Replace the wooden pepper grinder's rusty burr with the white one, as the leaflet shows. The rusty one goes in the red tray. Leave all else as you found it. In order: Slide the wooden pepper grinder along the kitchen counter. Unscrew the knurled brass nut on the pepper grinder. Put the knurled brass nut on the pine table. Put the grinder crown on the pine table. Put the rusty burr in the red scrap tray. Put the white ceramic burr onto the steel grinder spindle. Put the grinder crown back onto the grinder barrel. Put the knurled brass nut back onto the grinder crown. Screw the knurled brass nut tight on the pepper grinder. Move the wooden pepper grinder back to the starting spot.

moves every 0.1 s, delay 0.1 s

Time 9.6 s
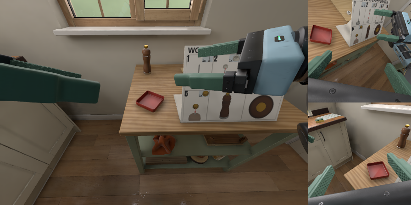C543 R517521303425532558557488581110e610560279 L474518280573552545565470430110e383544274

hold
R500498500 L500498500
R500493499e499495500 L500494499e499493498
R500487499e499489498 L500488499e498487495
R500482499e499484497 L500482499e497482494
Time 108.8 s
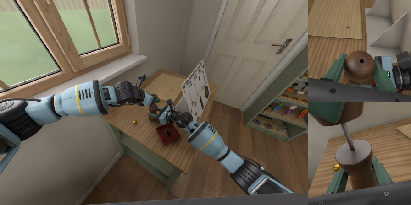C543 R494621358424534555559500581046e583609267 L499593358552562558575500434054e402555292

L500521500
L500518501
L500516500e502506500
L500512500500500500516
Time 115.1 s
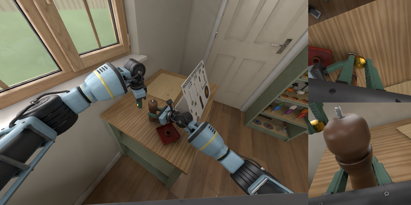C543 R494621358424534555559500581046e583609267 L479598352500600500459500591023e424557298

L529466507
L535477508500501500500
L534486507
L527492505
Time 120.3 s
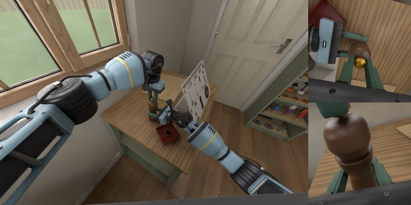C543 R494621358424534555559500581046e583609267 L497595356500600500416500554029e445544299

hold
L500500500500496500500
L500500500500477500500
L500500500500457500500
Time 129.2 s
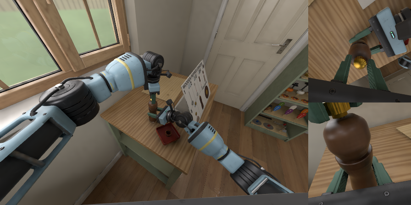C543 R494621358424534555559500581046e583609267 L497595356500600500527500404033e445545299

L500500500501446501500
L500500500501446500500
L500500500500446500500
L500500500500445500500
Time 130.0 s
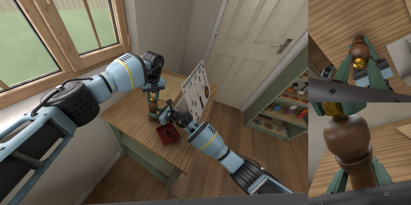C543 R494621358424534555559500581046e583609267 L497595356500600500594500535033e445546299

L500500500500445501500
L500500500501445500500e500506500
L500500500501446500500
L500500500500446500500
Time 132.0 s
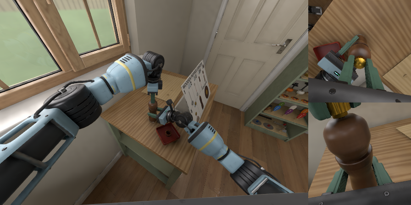C543 R494621358424534555559500581046e583609267 L497595356500600500513500599023e446548299

L500501500499555500500
L500501500499554500500
L500501500499554500500
L500501500499554500500
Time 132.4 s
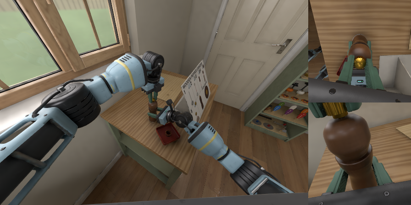C543 R494621358424534555559500581046e583609267 L497595356500600500582500557023e445547299

L500501500499555500500
L500501500499555500500
L500501500499554500500
L500501500499554500500
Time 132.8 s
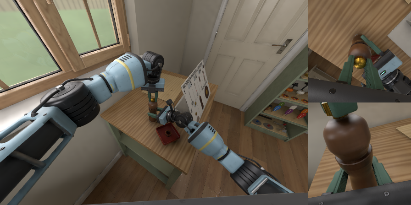C543 R494621358424534555559500581046e583609267 L497595356500600500598500478023e445546299

L500501501500554500500
L500501501500555500500
L500501501500555500500
L500501500499554500500
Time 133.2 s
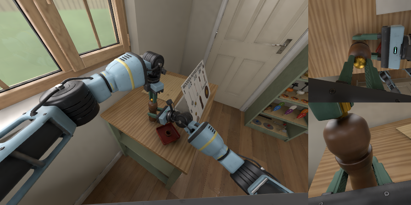C543 R494621358424534555559500581046e583609267 L497595356500600500550500413023e445546299

L500501500499554500500
L501501500499555500500
L500501500499555500500
L500502500499554500500
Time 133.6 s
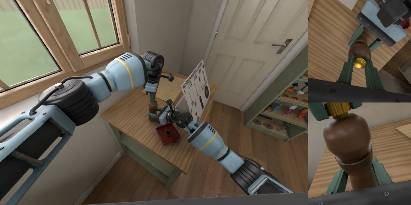C543 R494621358424534555559500581046e583609267 L497595356500600500470500405023e445545299

L500502500499554500500
L500502500499555500500
L500502500499555500500
L500502500499554500500
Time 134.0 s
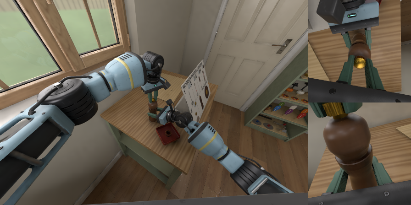C543 R494621358424534555559500581046e583609268 L497595356500600501409501458023e444545299

L500502500499554501500
L500502500499554501500
L500502500499551500500
L500502500499532500500
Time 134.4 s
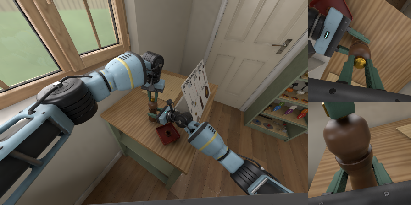C543 R494621358424534555559500581046e583609267 L497595356500600500407500537023e444544299

hold
hold
L500502500500500500500
hold
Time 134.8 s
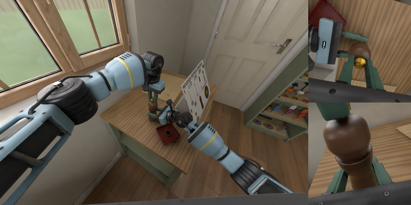C543 R494621358424534555559500581046e583609267 L497595356500600500416500554023e445544299

hold
L500502500500499500510
hold
hold
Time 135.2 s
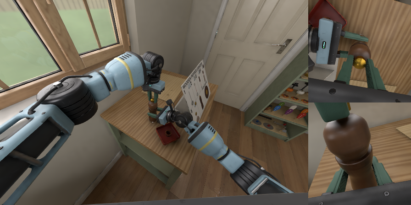C543 R494621358424534555559500581046e583609267 L497595356500600500416500554033e444544299

hold
L500499501500496500500
L500499501500477500500
L501500500500457500500
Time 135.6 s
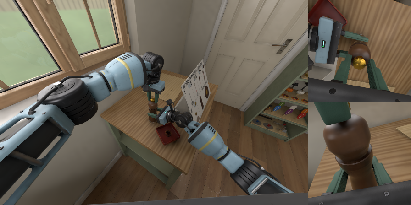C543 R494621358424534555559500581046e583609267 L497595356500600500412500548033e445544299

L500500500500447501500
L500500500501446501500
L500500500501446500500
L499500500501446500500
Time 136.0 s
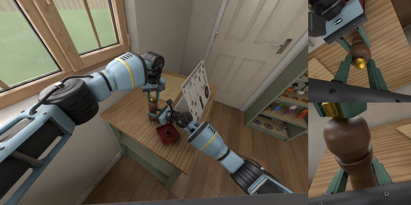C543 R494621358424534555559500581046e583609267 L497595356500600500404500472033e445544299

L499500500500445500500
L500500500500445500500
L501500500501446500500e501505500
L500500500501446500500
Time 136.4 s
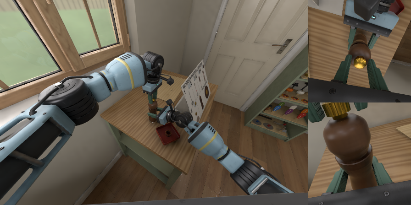C543 R494621358424534555559500581046e583609267 L497595356500600500456500410033e445544299

L500501500500446500500
L500500500500445500500
L500500500501445501500
L499500500501446501500
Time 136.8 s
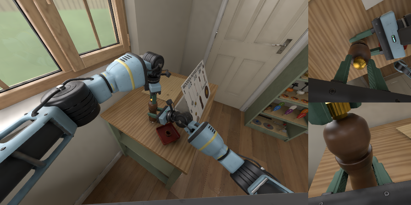C543 R494622358424534555559500581046e583609267 L497595356500600500537500407033e445546299

L500500500501446500500
L500500500501446500500
L500500500500446500500
L500500500500445500500
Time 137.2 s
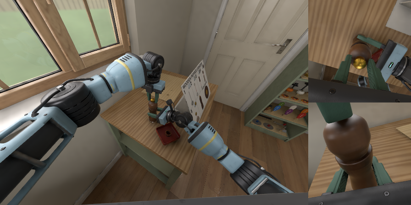C543 R494622358424534555559500581046e583609267 L497595356500600500593500464033e445546299

L500500500501445500500
L500500500501446500500
L500500500500446500500
L501501500500446500500
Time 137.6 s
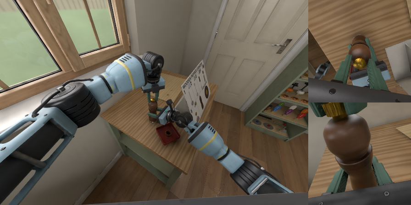C543 R494622358424534555559500581046e583609267 L497595356500600500590500544033e445547299

L501501500500445501500
L500500500500446501500
L500499500501446500500
L500500500501446500500
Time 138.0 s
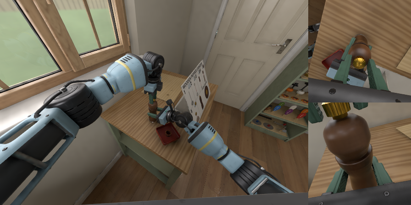C543 R494622358424534555559500581046e583609267 L497595356500600500528500596033e446548299

L499500500501445500500
L500500500500449500500
L500500500500469500500
L500500500500489500500
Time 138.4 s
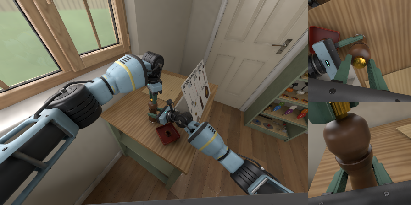C543 R494622358424534555559500581046e583609267 L497595356500600500454500589033e446548299

hold
hold
L500500500500500500467
hold
hold
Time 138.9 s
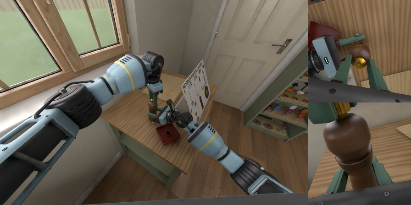C543 R494622358424534555559500581046e583609267 L497595356500600500450500587032e446549299

hold
L500500500500504500500
L500500500500524500500
L500500500499544500500
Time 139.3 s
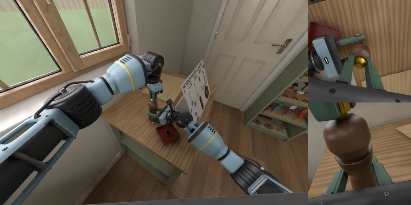C543 R494622358424534555559500581046e583609267 L497595356500600500452500588023e445549299

L500501500499552500500
L500501500499554500500
L500501500499555500500
L500501500499555500500
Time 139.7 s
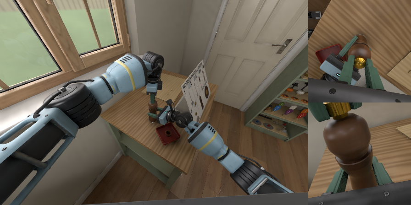C543 R494622358424534555559500581046e583609268 L497595356500600500523500597023e446548299

L500501500499554500500
L500501500499554500500
L500501500499554500500
L500501500499554500500
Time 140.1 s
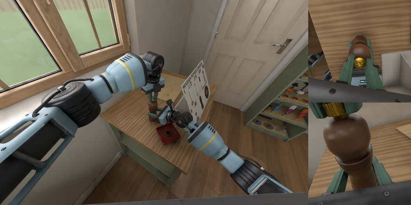C543 R494621358424534555559500581046e583609268 L497595356500600500588500548023e445547299

L500501500499555500500
L500501500499555500500
L500501500499554500500
L500501501500554500500
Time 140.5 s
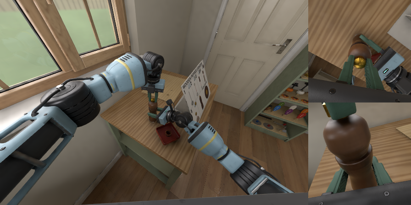C543 R494621358424534555559500581046e583609268 L497595356500600500595500468023e445546299

L500501501500555500500
L500501501499555500500
L500501500499554500500
L501501500499554500500
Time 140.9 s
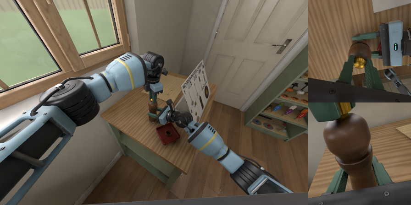C543 R494621358424534555559500581046e583609268 L497595356500600500540500409023e445545299

L500501500499555499500
L500501500499555499500
L500501500499554500500
L501502500499554500500
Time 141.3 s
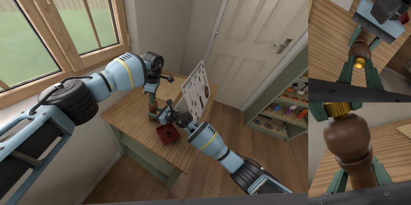C543 R494622358424534555559500581046e583609267 L497595356500600501460501408023e445545299

L500502500499555500500
L500502500499554500500
L500502500499554500500
L500502500499555501500
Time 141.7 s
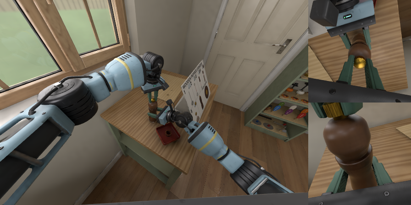C543 R494622358424534555559500581046e583609268 L497595356501600501406501467023e444544299

L500502500499555501500
L500502500499550500500
L500502500500531500500
L500502500500511500500
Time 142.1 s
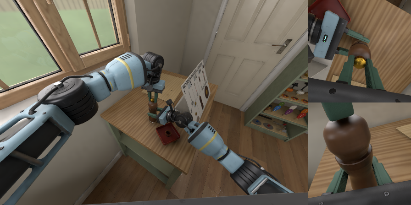C543 R494622358424534555559500581046e583609268 L497595356500600500411500545023e445544299

hold
hold
L500502500500500500510
hold
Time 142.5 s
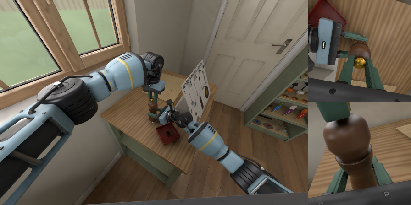C543 R494622358424534555559500581046e583609268 L497595356500600500416500554023e445544299

hold
hold
L500499500500496500500
L500499500500477500500
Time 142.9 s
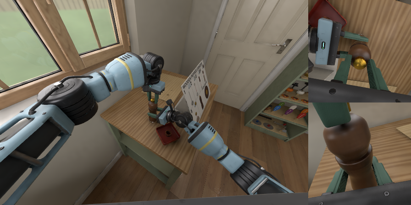C543 R494621358424534555559500581046e583609267 L497596356500600500416500554033e445544299

L500499500500457500500
L500500500500448500500
L500500501500447500500
L500500501501447501500
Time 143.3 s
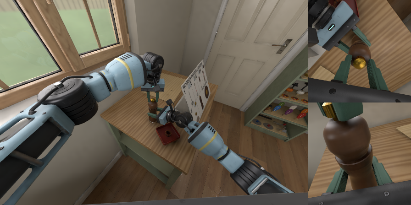C543 R494622358424534555559500581046e583609267 L497596356500600500400500493033e445544299

L500500500501447501500e500505500
L500500500501447500500
L499501500500446500500
L500500500500447500500
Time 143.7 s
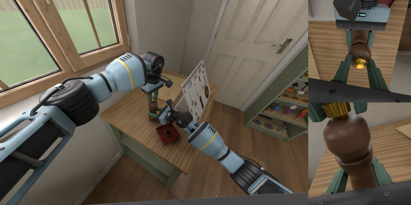C543 R494621358424534555559500581046e583609267 L497595356500600500436500423033e445545299

L501500500501447500500
L500500500501447500500
L500500500501447500500
L500500500500446500500
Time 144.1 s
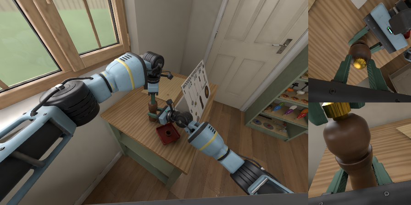C543 R494621358424534555559500581046e583609267 L497595356500600500512500401033e445546299

L500500500500447500500
L500500500501447500500
L500500500501447501500
L500500500500447501500
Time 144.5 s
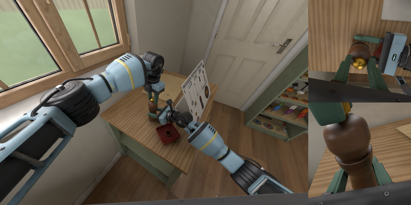C543 R494621358424534555559500581046e583609267 L497595356500600500580500440033e445546299

L500500500500450500500
L500500500501469500500
L500500500500489500500
hold
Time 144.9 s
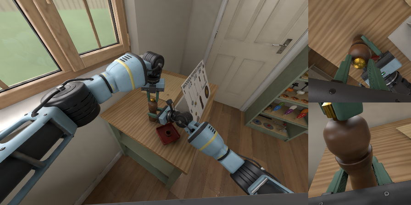C543 R494621358424534555559500581046e583609267 L497595356500600500600500494033e445546299

L500500500
hold
L500500500500501500467
hold
hold
